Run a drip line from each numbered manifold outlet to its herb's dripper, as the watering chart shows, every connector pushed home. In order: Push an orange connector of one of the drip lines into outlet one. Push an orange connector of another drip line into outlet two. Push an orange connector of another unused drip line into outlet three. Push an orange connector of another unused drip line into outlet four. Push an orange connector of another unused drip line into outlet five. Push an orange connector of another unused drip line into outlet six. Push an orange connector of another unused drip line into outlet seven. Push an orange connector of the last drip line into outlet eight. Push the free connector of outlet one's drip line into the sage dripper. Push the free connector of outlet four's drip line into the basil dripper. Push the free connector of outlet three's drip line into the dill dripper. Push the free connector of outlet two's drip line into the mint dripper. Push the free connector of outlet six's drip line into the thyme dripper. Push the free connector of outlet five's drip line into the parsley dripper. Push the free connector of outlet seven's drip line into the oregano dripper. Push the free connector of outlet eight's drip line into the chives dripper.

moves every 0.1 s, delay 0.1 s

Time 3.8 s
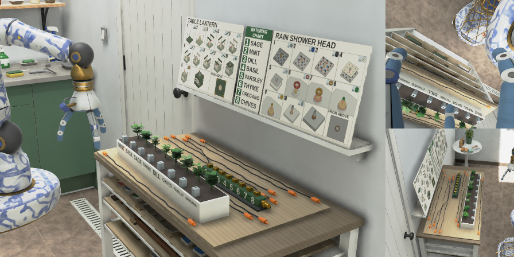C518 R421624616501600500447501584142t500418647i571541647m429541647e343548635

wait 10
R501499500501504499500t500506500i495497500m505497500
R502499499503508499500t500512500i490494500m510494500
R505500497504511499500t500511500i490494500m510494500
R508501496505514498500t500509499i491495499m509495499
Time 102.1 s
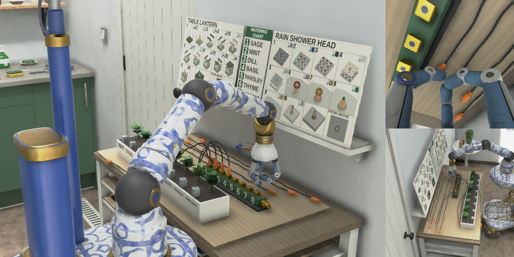C518 R562678648501600500585499553004t500485639i506497622m493498622e506589594

R500514502
R499508499
R501506498
R504503495
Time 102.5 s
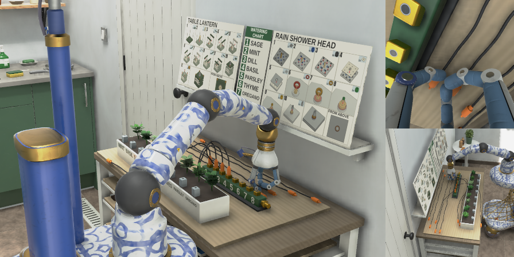C518 R562684649497600499585503553004t500485639i507497622m493498622e509595596

R506501491t500501498
R510501486t500500497
R514501482t500498498
R515500481t500497498
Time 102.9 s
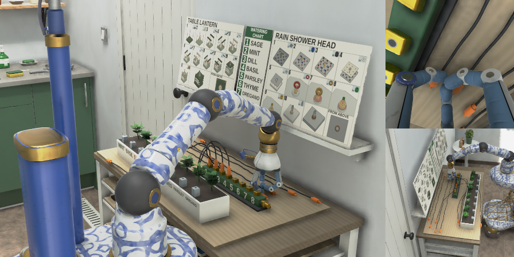C518 R565685646497600499585503553002t500487636i507497622m493498622e511594595

R514499481t500499498
R514500481t500501501
R514499481t500501503e504498496
R514499481e505498495
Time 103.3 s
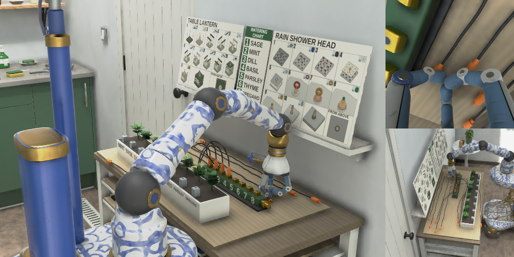C518 R571685638497600499585503553003t500485634i507497622m493498622e514592591

R513500482t500500502
R514500481t500500502
R514500481
R511499485
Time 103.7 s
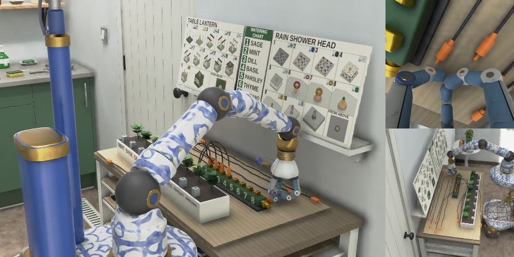C518 R577685630497600499585503553003t500486638i507497622m493498622e516592589

R508499489t500499501
R504494495
R501488499
R500482501
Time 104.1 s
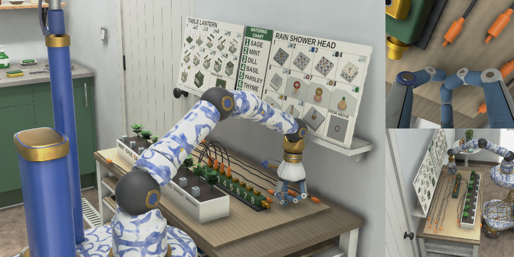C518 R580684625497600499585503553004t500485639i507497622m493498622e518591586

R500481501
R500488500
hold
hold
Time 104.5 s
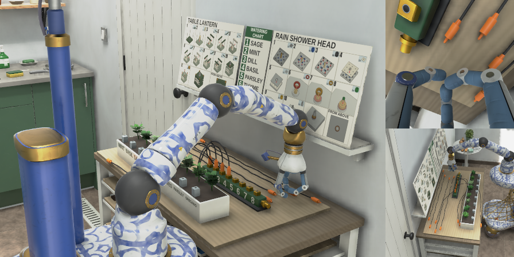C518 R580678626497600499585503553004t500485640i507497622m493498622e517588585

R497502499497500499500t500502494i504508510m497507510
R495503498495499498500t500496493i510511510m491510510
R494504498494498498500t500492495i513513509m486511509
R495504497494498498500m489508504
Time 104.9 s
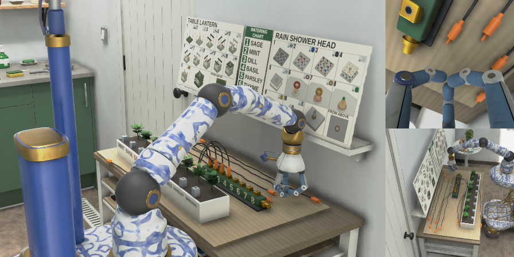C518 R579678625499600495585504553007t500485635i509503629m491503629e516588587

R494505497494498497500
R494504497494498497500
R496502498
hold
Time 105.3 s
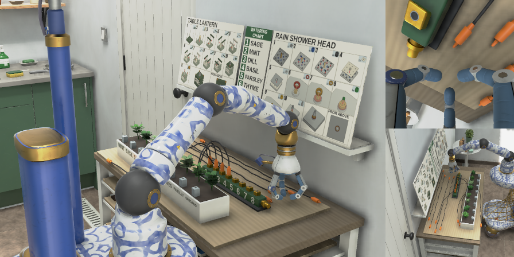C518 R577680624502599487583505555029t500478633i519511633m480511633e513589590

hold
hold
R496498511501498499500
R492495522502496497500
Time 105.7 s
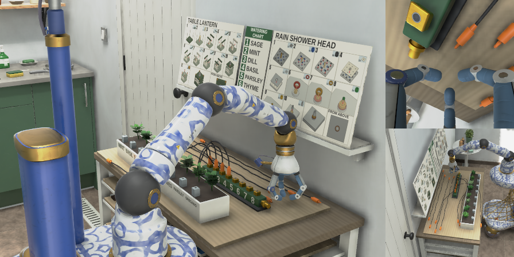C518 R577681623503599486583506555029t500477633i519511633m480511633e512589590

R488495533502496497500
R486496540501496497500
R485500543501496497500
R485503542502496497500
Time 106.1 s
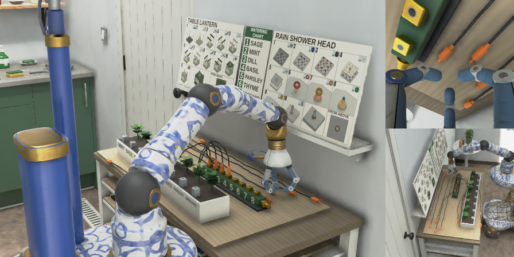C518 R573679636507599488580501560029t500477633i519511633m480511633e509591594

R488507534502497498500
R491509525502497498500
R496507513
hold
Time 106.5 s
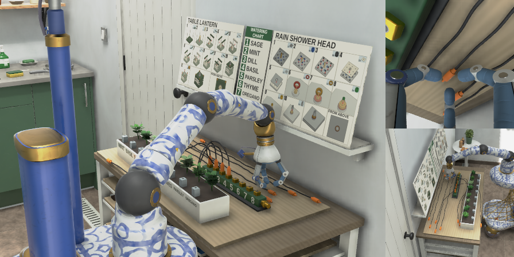C518 R567681651511599490577498564029t500477633i519511633m480511633e507598600

hold
hold
R509506495499500500500
R516512491
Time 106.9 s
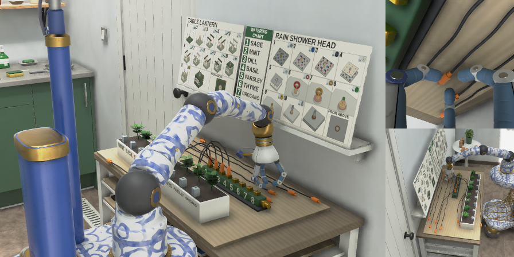C518 R567682652512599491577497564029t500477633i519511633m480511633e507598600

R514513493499501499500
R505510497
R500507500
R500506500
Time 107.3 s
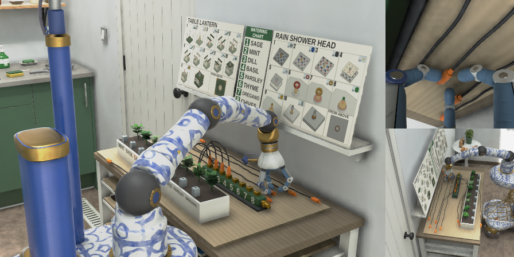C518 R572687650512599489577497563029t500477633i519511633m480511633e510602600

hold
R500502500
hold
Ri501501501
